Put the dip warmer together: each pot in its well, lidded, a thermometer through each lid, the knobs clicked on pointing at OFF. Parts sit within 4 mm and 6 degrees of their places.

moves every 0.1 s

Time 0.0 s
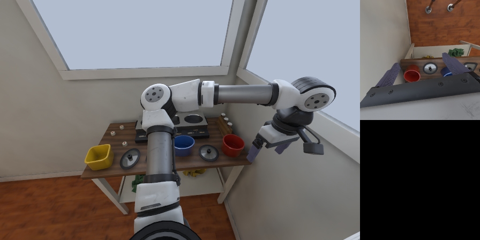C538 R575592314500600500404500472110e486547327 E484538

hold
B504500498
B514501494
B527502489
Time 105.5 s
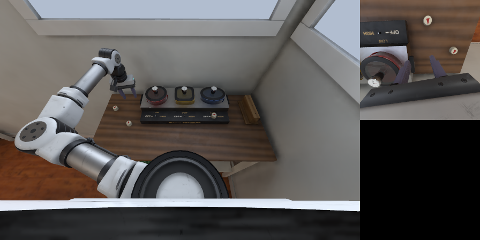C557 R427632372501600499402501479050e417574282 E500557

R446502508501487501500
R447506508501487500500
R448511507500486500503
R451520507500484501500
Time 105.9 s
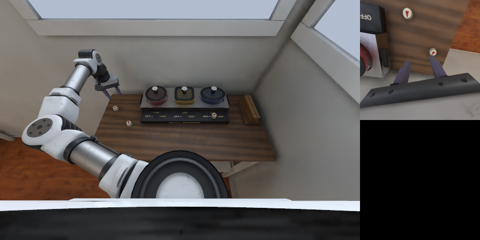C557 R404635375501600499409500459050e418575284 E500557

R457529507501482501500
R469536505501482501500
R480538504500485501500
R491531503500489500500
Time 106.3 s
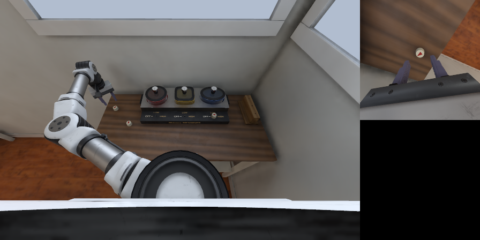C557 R393648377500600500419500441053e421581290 E500557

R497520502500493500500
R499509500
hold
hold
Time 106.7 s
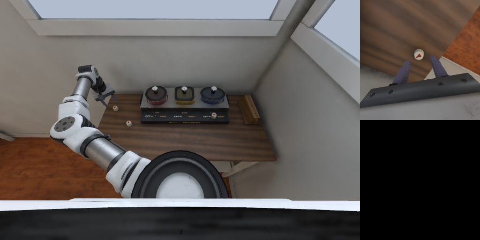C557 R392653377500600500423500436053e422584291 E500557

hold
hold
R501505501
R501512501e502510499
R502521501
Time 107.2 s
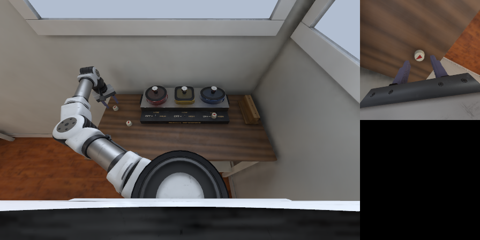C557 R393656377500600500423500436053e422585292 E500557

R501526501
R501522500
R500515499
R500507500
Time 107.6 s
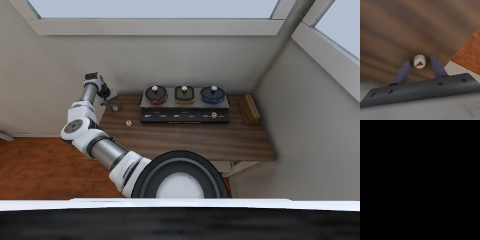C557 R393664377500600500423500436053e423590293 E500557

hold
hold
R500500500500499500460
R500500500500499500460
R500500500500500500460
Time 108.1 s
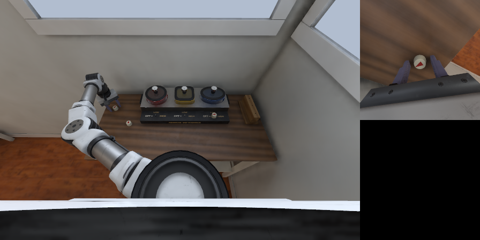C557 R393665377500600500424500435053e423590293 E500557

hold
R500500500500500500460
hold
hold
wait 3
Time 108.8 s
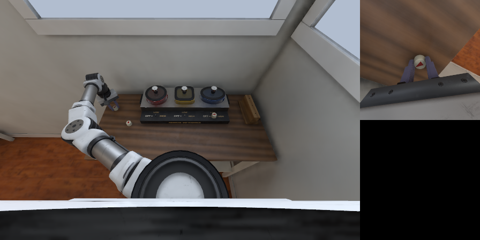C557 R393665377500600500424500436028e423590293 E500557

R500494500500497500500
R500486500500492500500
R500474500500485500500
R501464499500479500500
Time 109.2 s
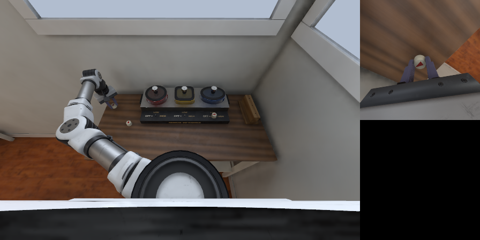C557 R393657377500600500435500424028e422587292 E500557

R506460497500474499500
R514464495500472499500
R526475492500470499500
R538486488499470500500
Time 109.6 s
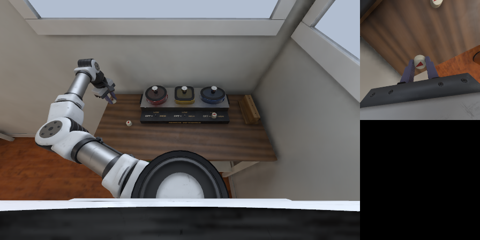C557 R399644375500600501467500406028e419580286 E500557

R546494485499470499500
R549497484499470499500
R549498484499469499500e495504485
R549498484499469499500
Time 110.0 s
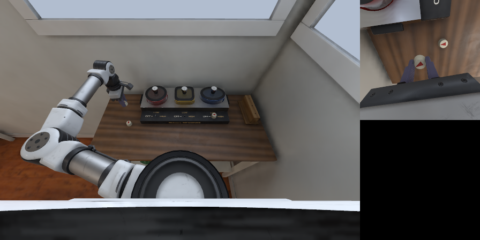C557 R421642368500600500516500401028e415581278 E500557

R550498485500470499500
R550499485500470499500
R550498485499469499500
R550498484499469499500
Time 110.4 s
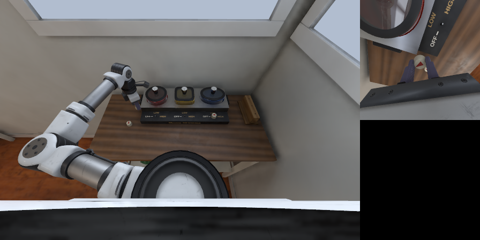C557 R440642362500600500553500415028e415582274 E500557

R550498484499470500500
R548499485500470500500e502506506
R540504488500472500500
R530509491499475499500
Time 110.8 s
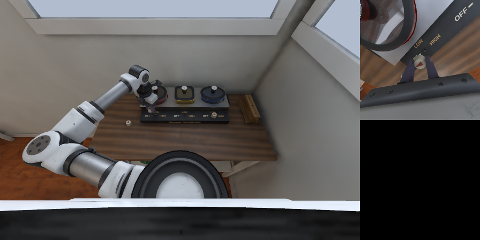C557 R461640356499600500586501449028e415583276 E500557

R517510495499482499500
R507510498500489500500
R501506499500495500500
R500502500
